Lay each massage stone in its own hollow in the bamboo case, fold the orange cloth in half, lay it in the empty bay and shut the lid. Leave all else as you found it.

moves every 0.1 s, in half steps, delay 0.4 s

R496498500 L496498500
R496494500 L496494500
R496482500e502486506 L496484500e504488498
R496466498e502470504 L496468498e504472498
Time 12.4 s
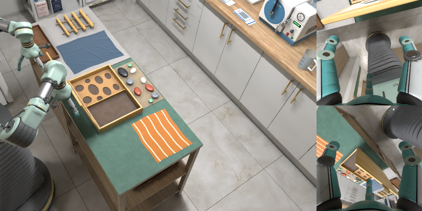C554 R412804463500600500421500561142t500418647i571541647m429541647e390757397 L358819537500600500579500439142t500582647i571459647m429459647e292775559

R496450498e502454504 L496450498e504454498
R496438498e500442506 L496436498e504444496
R496432500e500438508 L496432498e502440494
R496436500e500440508 L496436500e504442496
R496442500e504444506 L496444500e504446498
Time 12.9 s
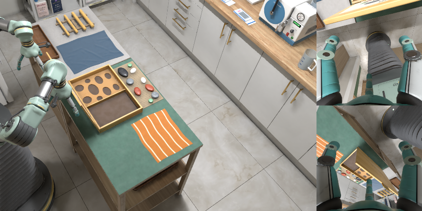C554 R412802463500600500421500561142t500418647i571541647m429541647e390755397 L358817537500600500579500439142t500582647i571459647m429459647e292773559

R498442500e504446506 L496444500e504448498
R498444500e504446506 L496444500e504448498
R496444500e504448504 L496446500e504450500
R496446500e504448504 L496446500e504450500
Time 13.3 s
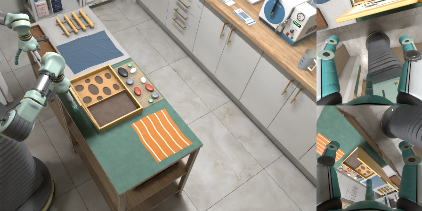C554 R412791463500600500421500561142t500418647i571541647m429541647e389745397 L358807537500600500579500439142t500582647i571459647m429459647e292763558

R496444500e504446504 L496446500e504450500
R496444500e504446504 L496444498e504448498
R496448498e506448504 L496450498e504450500
R496460498e508456502 L496460498e504460504
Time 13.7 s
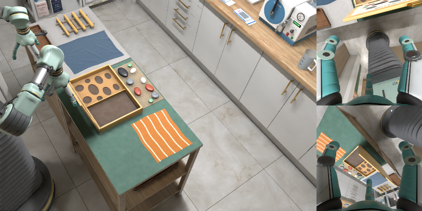C554 R412782463500600500421500561142t500418647i571541647m429541647e389736397 L358797537500600500579500439142t500582647i571459647m429459647e292754558

R496476498e508472502 Le504476504
R496490500 L496490500
hold
hold
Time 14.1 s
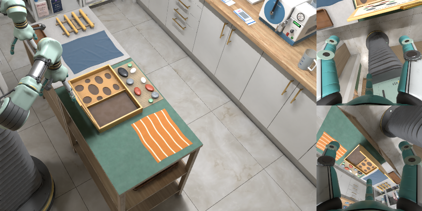C554 R412773463500600500421500561142t500418647i571541647m429541647e390727397 L358788537500600500579500439142t500582647i571459647m429459647e292744559

hold
hold
hold
hold
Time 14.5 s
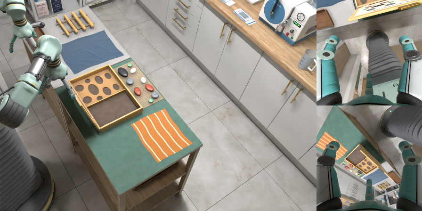C554 R412770463500600500421500561142t500418647i571541647m429541647e390723397 L358786537500600500579500439142t500582647i571459647m429459647e292741559

R496496494500502500500
R498496488502506500500
R501498480502510500500
R501498474504512502500
R501500466504514502500
